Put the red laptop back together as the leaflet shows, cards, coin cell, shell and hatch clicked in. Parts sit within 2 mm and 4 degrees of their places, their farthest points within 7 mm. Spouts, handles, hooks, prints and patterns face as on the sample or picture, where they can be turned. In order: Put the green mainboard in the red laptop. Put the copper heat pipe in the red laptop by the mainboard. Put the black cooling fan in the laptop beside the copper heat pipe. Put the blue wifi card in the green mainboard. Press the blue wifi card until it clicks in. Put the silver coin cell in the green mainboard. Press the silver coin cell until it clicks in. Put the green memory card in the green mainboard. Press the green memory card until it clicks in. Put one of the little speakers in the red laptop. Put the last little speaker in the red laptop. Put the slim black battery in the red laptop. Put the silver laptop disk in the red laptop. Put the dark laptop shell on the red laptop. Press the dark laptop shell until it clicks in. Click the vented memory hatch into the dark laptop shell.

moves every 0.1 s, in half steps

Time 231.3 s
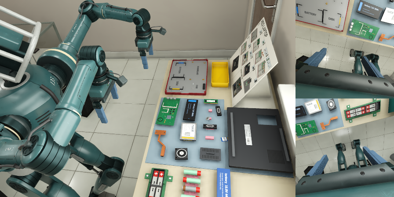C541 R446641404500600501478501403110e426605334 L478658499500600500478500403110e415603539

hold
R500506500 L500506500
R500520500e500518500 L500520500e500518500
R500536500e500536500 L500536500e500536500
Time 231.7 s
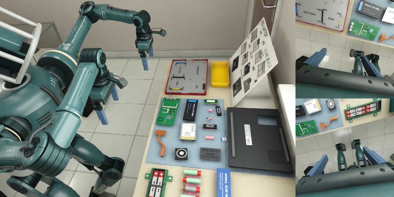C541 R446644404500600501478501403110e426606334 L478661499500600500478500403110e415604539

R500546500e500546500 L500546500e500546500
R500546500e500546500 L500546500e500544500
R500542500e500542500 L500542500e500544500
R500530500e498534502 L500530500e500536500
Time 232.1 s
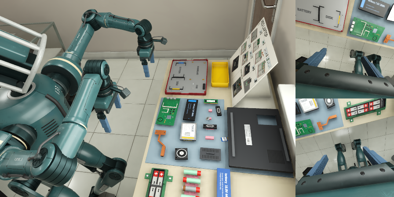C541 R446654404500600501478501403110e426616334 L478670499500600500478500403110e415614539

R500512500
hold
hold
hold
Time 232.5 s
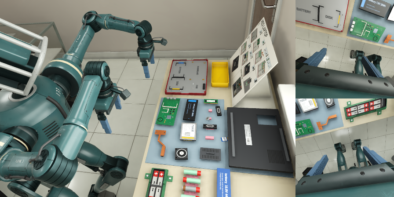C541 R446654404500600501478501402110e426618334 L478671499500600500478500403110e415616539

hold
L500502500
B505504500
B513510500
B523517500
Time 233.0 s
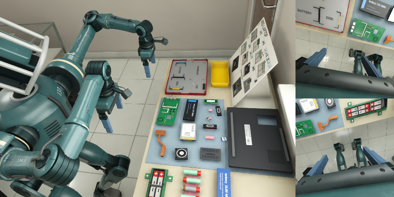C541 R447654405500600501478501403110e428618335 L479671499500600500478501403110e417616540

B531524500
B537529500
B541531500
B544533500
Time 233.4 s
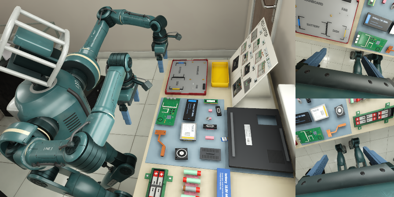C541 R464655412500600501478501403110e445618343 L495671507500600500478500403110e435616548

B545535500
B544534500
B541531500
B536528500
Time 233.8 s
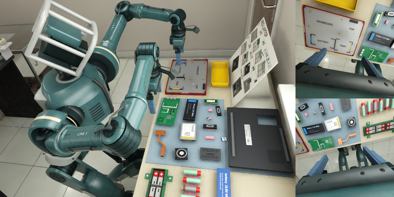C541 R488655424500600501478501402110e467618353 L520671518500600500478500403110e457616558

B530523500
B522517500
B515511500
hold
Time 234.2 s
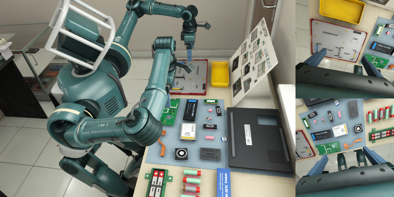C541 R500655429500600501478501403110e479618359 L532671524500600500478500403110e469616564

hold
hold
hold
hold
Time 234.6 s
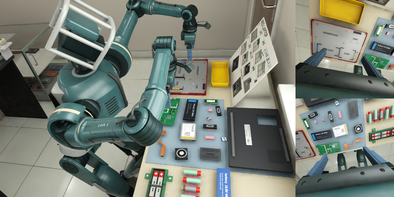C541 R500655429500600501478501402110e479618359 L532671524500600500478500403110e469616564

hold
hold
hold
L498500502500498500500
L497502506498496500500
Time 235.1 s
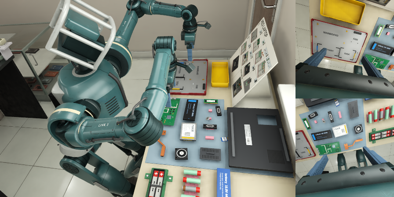C541 R500655429500600501478501403110e480618359 L532671524500600500479500402110e469616564

L493504509498494500500
L489506511498492500500e485508510
L485508514496490500500e481510512
L484510516494488501500e479516514
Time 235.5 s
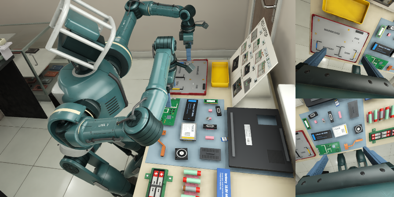C541 R500655429500600501478501403110e480618359 L530672526500600498484498401110e466618566

L482512516494486501500e480522516
L481516512492486503500e478528519
L479520506490486503500e482532516
L476524503491484505500e480540518
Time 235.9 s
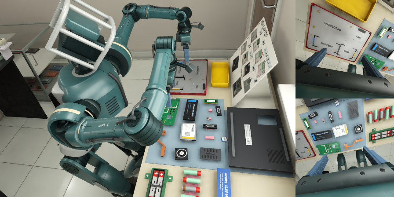C541 R500655429500600501478501403110e480618359 L525676529499600491496491400110e461625570

L477524496491484505500e484540516
L479528488489486505500e487542513
L479530478487488506500e491554513
L480530468485492506500e495556511
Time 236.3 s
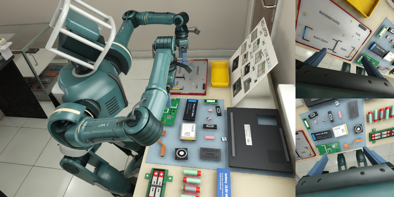C541 R500655429500600501478501403110e480618359 L520682526496598481507482402110e458635574

L481530458485494506500e505556506
L482528448487496508500
L483524439489500507500e524558497
L484520433489504505500e529552493
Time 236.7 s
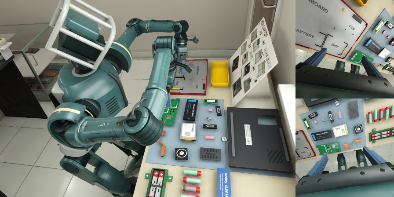C541 R500654429500600501478501403110e480618359 L517688514492596472510473404110e461647574

L486514425491506505500e537542488
L485508423492508505500e544542481
L483502419494510503500e550532476
L481500424498512502500e550522476
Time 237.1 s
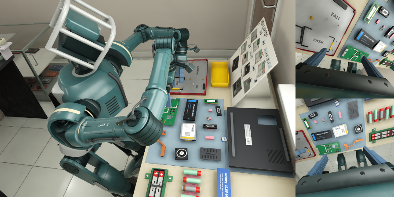C541 R500655429500600501478501403110e480618359 L513690497487594468504468405110e470656570

L482494426500514500500e553514472
L480492430504516498500e557506467
L477492434506516497500e557498465
L478492444508516495500e553490466
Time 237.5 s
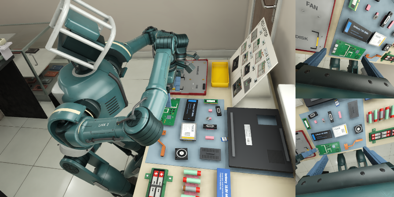C541 R500655429500600501478501403110e480618359 L509689484485595472494471404110e482658563

L478492450511516493500e551482466
L479490458513514492500e548476464
L478490464513512492500e544472463
L481494474513510490500e535468468
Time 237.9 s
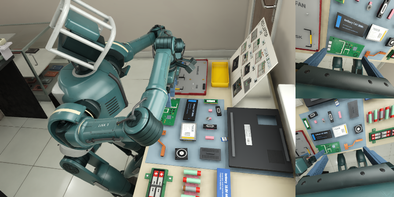C541 R500655429500600501478501403110e480618359 L503687474489598484482482403110e493653555

L486494479513510490500e529468475
L488494485513508490500e527468473
L489496489513506492500e522474477
L491496493511506493500e518474478
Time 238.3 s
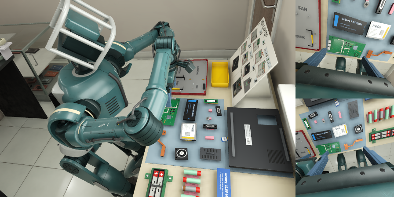C541 R500655429500600501478501403110e480618359 L501686471495600493476492403110e499646548

L493498495509506493500e512472485
L494498497507504493500
L496498498506502495500
hold
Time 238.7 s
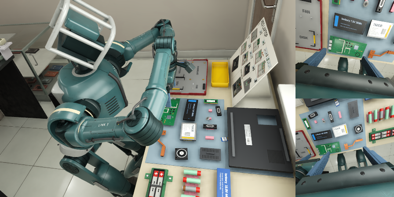C541 R500655429500600501478501403110e480618359 L500685471499600500473500404110e501642545

L500500500502500498500e500490500
hold
hold
hold
hold
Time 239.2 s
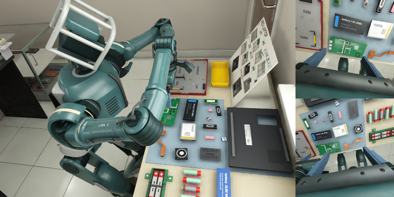C541 R500655429500600501478501402110e480618359 L500685471500600500473500404110e501640545

R497500490e495496491 L500510500500500500460
R496500478e485488477 L500524500500500500460
R491500457e473484459 L498544502500500500460
R487500439e467496443 L498562504500500500460
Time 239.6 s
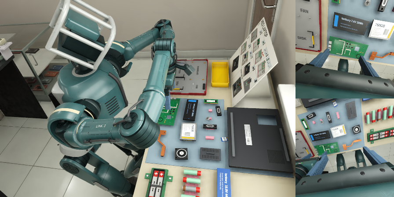C541 R499655424500600501478501403110e476616354 L500690471500600500473500404088e501643545

R483500421e462510432 L498570504500500500460
R480500412e456516426 L498568504500500500460
R479500406e445514424 L498552502500500500460
R479500406e434502429 L498530502500500500460
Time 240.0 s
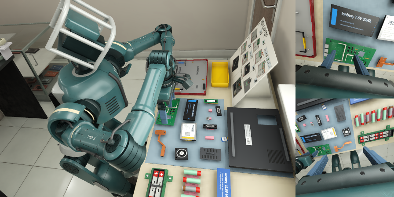C541 R496655408500600501478501402110e466619338 L499703472500600500473500404056e500649547

R479500406e428502434 L500514500500500500466
R479500406 L500504500
R479500406
R479500406
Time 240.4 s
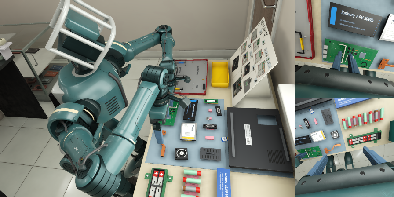C541 R491655388500600501478501402110e451622324 L499706472500600500473500404020e500650547

R479500406
R479500406
R480500408e432526467
R482500409e435520475
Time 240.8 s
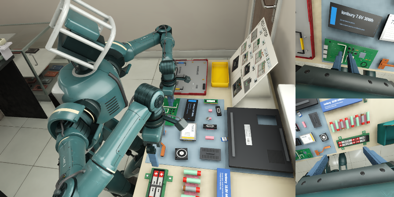C541 R486655365500600501478501402110e436629316 L499706472500600500473500404018e500650547

R483498417
R484500431
R491500453
R495500470
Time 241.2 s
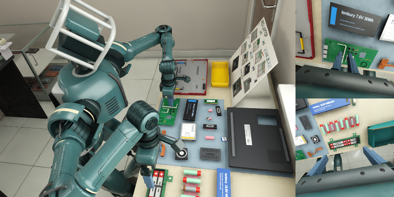C541 R482655350500600501478501402110e426633312 L499706472500600500473500404018e500650547

R496500486
hold
R500500500
hold
R500500500500500502500 L500502500
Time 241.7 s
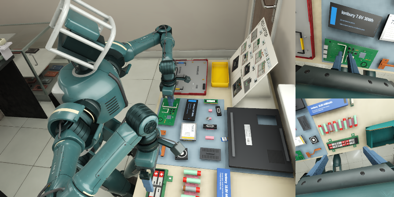C541 R482655348500600501478501402110e425634312 L499706472500600500473500404018e500650547

L500506500
L500514500
L500522500
L500528500
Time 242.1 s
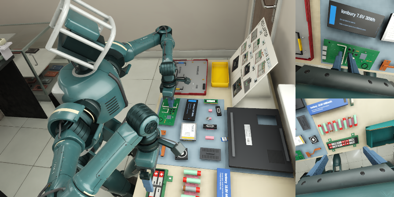C541 R482655348499600501478501402110e425633312 L499708472500600500473500404018e500651547

L500526500
L500518500
hold
L500502502
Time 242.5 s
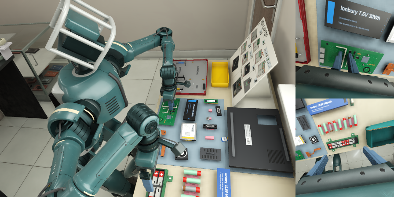C541 R482655348499600501478501402110e425633312 L499713472500600500473500404018e500653546

L500500500500500500482
L500500500
hold
hold
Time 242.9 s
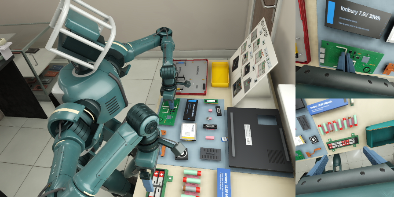C541 R482655348500600501478501402110e425633312 L499713472500600500473500404003e500653547

L500498500
L500490500
L502478502
L507462509
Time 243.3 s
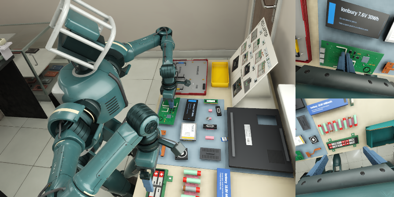C541 R482655348499600501478501402110e425633312 L499711472500600500473500404002e500652547

L512454521
L529464545500498500500
L544480570
L552492587500498500500
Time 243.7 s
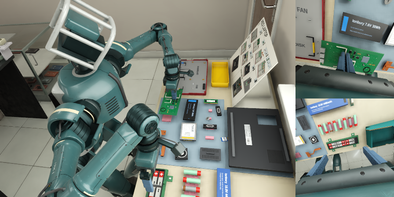C541 R482655348500600501478501402110e425633312 L506703481500600500473500404002e493649555

L555498592500498500500
L557500596
L559500596500498500500
L557500592
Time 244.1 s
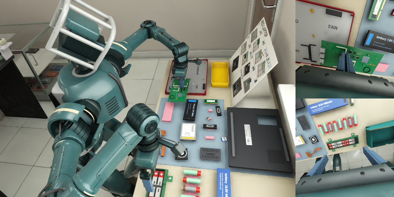C541 R482655348500600501478501402110e425633312 L518703501499600499475499403002e479648566

L557500594502498498500
L557500594502498498500
L559500594
L559500594500498500500
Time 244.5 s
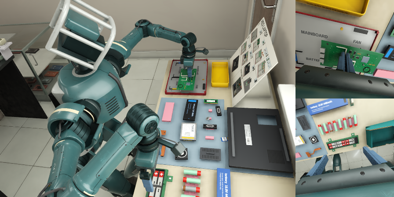C541 R482655348500600501478501402110e425633312 L530703522500600500476500403002e472648569

L557500592
L557500592502498500500e504496500
L554502589502498500500e512496497
L547510575e515500492
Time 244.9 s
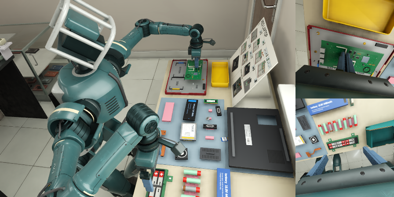C541 R482655348500600501478501402110e425633312 L543703542499600499478499403002e473648569

R500500500 L536520556e515504492
L521524530e509502495
L507522511
L502514502
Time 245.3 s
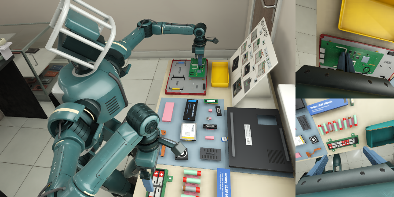C541 R482655348500600501478501402110e425633312 L548708550500600500478500403002e475648568

L500506498500498500500
L500500498
hold
hold
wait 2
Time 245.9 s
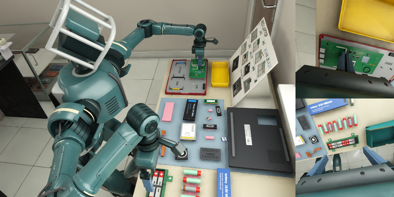C541 R482655348499600501478501402110e425633312 L548708550500600500478500402002e475648568

L500504498
L500510498
L500514498
L500512500
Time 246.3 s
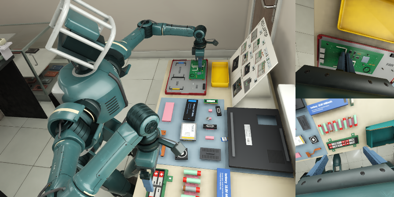C541 R482655348499600501478501402110e425633312 L548711549500600500478500402002e475649568

L500512500
L500512500
hold
hold
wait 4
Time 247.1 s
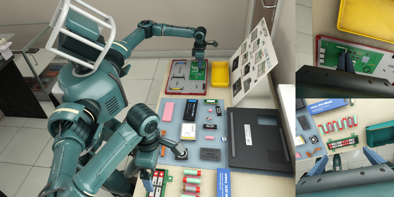C541 R482655348500600501478501402110e425633312 L548712549500600500478500402002e476649568

L500500500500500498511
hold
hold
hold
L500498500
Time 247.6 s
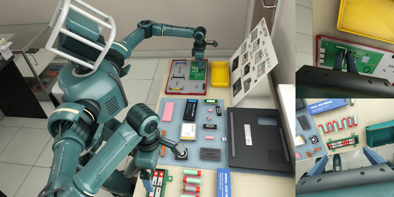C541 R482655348500600501478501402110e425633312 L548712549500600500478500402013e475649568

L500488500
L500478498
L497462492500502500500
L492454483500504500511
